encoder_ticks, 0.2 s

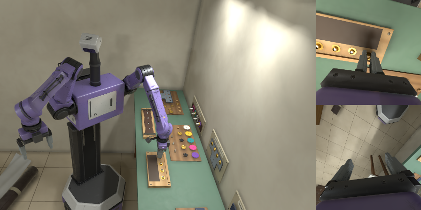R joints 165 -15 -54 101 51 -99 -25, 360 -466 336, 0 0 -100, 0 100 0, 94. L joints 140 -11 6 99 20 -47 71, 513 156 48, 0 0 -100, -79 61 0, 14. Torso joints 736. Base. Camera 1165 -666 1099, -55 63 -55, 69 72 12
3925,1880,1435,3201,2631,927,1759,94,3644,1920,2117,3169,2271,1508,2857,14,736,0,0,2048

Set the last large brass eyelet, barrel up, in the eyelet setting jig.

3924,1880,1435,3201,2631,926,1760,94,3627,1919,2114,3164,2268,1520,2851,0,736,0,0,2048
